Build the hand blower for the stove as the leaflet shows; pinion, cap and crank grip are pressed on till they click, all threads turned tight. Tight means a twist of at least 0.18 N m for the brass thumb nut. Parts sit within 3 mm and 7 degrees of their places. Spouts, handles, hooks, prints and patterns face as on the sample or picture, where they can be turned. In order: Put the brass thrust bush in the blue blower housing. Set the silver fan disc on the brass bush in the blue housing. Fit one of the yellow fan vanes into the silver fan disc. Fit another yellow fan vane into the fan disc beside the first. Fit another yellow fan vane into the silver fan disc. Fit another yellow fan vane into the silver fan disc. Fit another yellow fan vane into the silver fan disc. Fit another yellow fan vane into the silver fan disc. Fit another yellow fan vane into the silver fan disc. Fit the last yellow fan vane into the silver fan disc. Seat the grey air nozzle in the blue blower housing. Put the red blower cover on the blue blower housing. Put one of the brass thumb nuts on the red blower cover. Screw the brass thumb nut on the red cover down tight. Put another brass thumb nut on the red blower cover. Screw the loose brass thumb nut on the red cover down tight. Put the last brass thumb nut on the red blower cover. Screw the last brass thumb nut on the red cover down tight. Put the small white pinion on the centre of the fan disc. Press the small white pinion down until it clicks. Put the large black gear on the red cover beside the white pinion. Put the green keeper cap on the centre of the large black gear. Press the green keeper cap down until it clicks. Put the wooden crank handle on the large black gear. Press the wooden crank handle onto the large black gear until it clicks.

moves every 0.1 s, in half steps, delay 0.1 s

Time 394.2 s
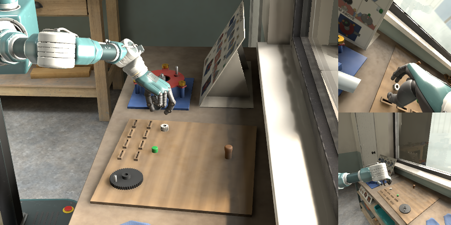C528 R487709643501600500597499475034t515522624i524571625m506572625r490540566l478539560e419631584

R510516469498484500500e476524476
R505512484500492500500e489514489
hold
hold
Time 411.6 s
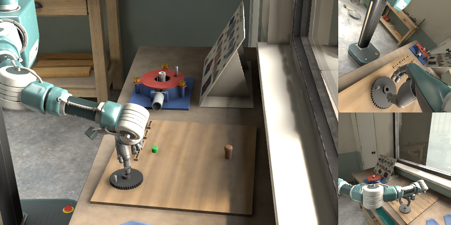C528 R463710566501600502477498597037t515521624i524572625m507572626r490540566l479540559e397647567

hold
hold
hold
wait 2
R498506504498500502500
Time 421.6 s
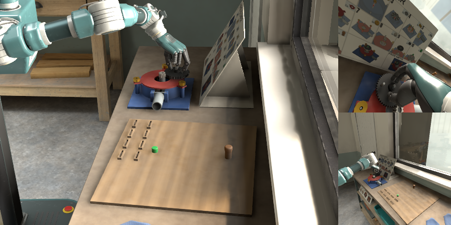C528 R503702715503600501590498457032t514523624i524570625m506570625r490541560l478539555e447630651

hold
Rl500500502
Rr500500501l500500501
hold
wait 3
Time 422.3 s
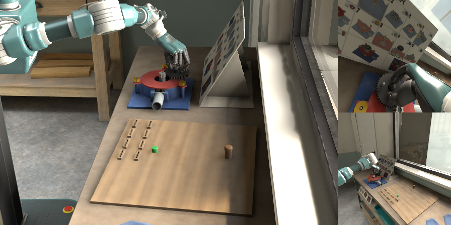C528 R503702715503600501590498457032t515523624i524570625m506570625r490540566l479539559e447630651

R498494502
R498486500i500501500
R498476498t500501500i500499500m500499500
R497470490
R494468476
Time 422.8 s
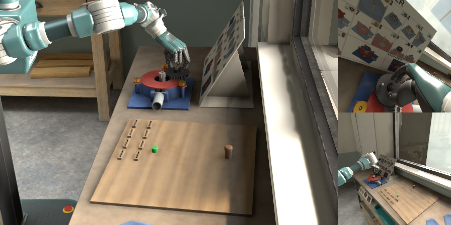C528 R503700714503600501590498457032t515524624i524570625m506570625r490540566l479539559e447629650

R489470457500502500500
R487482433500504500500
R484494415500506500500e489484423
R481504398e484486413
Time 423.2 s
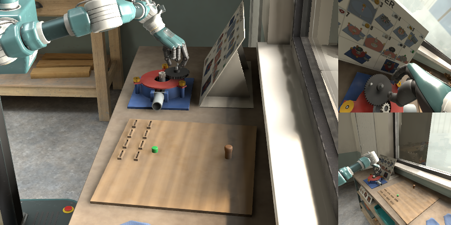C528 R501694706503600501590498456030t515524624i524569625m506569625r490540566l479539559e446625641

R479508394500504502500e480490410
R479512390498506502500e476496408
R479512392498506502500e472500410
R479512392498506500500e466504409
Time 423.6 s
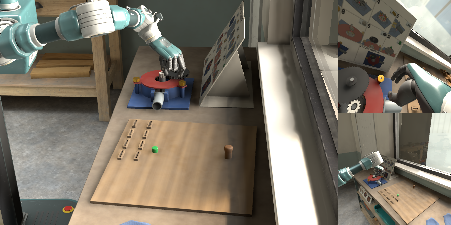C528 R497696684503600501588498453030t515524624i524569625m506569625r490540566l479539559e442623623

R479510392500506500500e460506411
R479512392500506500500e456508415
R479514392498506502500e452510416
R479516392498506502500e447516418
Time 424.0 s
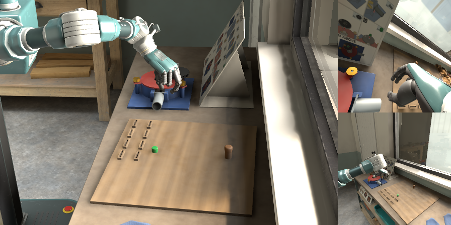C528 R493699662502600501586498449030t515524624i524569625m506569625r490540566l479539559e434624604

R479516392498506500500e443516422
R479518392498506500500e439518426
R479522394
R479526394500506500500e433546429
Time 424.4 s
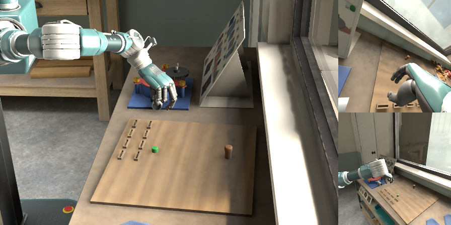C528 R489702639502600500584498446030t515524624i524569625m506569625r490540566l479539559e422627588

R481526396500506500500e430550433
R481526398498506500500
R483524405498504500500e435544453
R484524419498504500500
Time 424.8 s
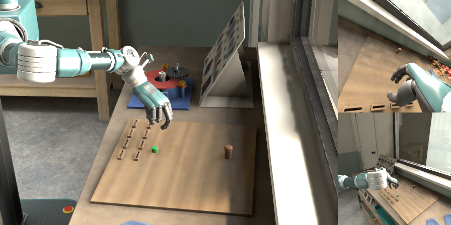C528 R485708617501600500582499443030t515524624i524569625m506569625r490540566l479539559e408635575

R488522437500504500500
R493516461
R495512482
R496504494
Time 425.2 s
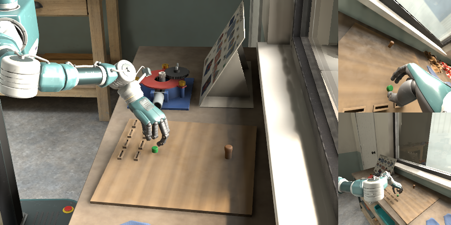C528 R483713603501600500581499441030t515524624i524569625m506569625r490540566l479539559e399641569

hold
R498498502
hold
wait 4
R498504502498502500500
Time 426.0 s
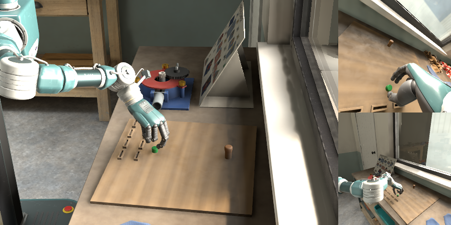C528 R483713602501600500581499441030t515524624i524569625m506569625r490540566l479539559e398641569

R498512502
R498520502
R498522502t500503500i500498500m500497500
R498518502t500505500i500496500m500495500
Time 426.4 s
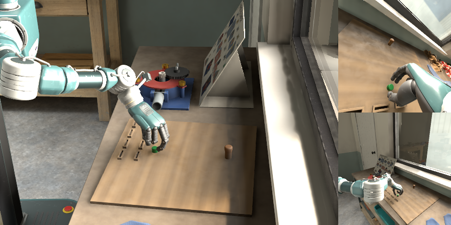C528 R483716602501600499580498440030t515524624i524569625m506569625r490540566l479539559e399642569

R498512502i500496500m500495500
Rt500505500i500496500m500495500
Rt500504500i500496500m500495500
Rt500504500i500496500m500495500
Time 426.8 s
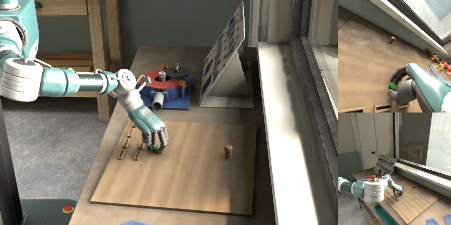C528 R483719602501600499580498440018t515530624i524564625m506563625r490540566l479539559e400643569

Rt500504500i500496500m500495500
Rt500499500i500496500m500499500
hold
Rt501506498i499499499m500497498
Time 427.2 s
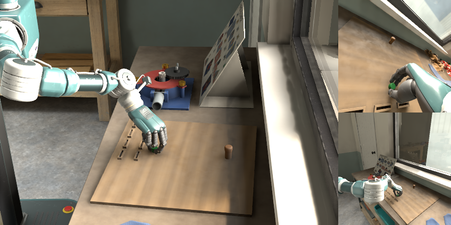C528 R483719602501600499580498440014t515531625i524560625m506559626r490540566l479539559e400643569

Rt501512497i499498499m500495498r500500497l500501498
Rt501509498i499500500m500497499l501500497
Rt500508498i500497499m500496499r500500497l501500497
Ri499496498r500500497l501501498
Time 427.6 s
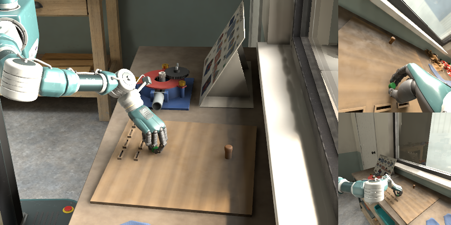C528 R483719602501600499580498440012t515533624i524562626m507559625r490540563l479539557e400643569

Ri499495498m499495498l501501498
Rt500508498i499496499r500500497l500500498
Rl500500498
R498492504r500501497l500500498
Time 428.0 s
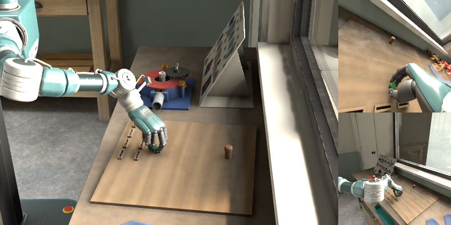C528 R483719602501600499580498440012t515533624i523561625m506559625r490540560l479540554e400643569

R499486508
R503478520r500501498l500501498
R505472538
R508466561r500501498e539478523
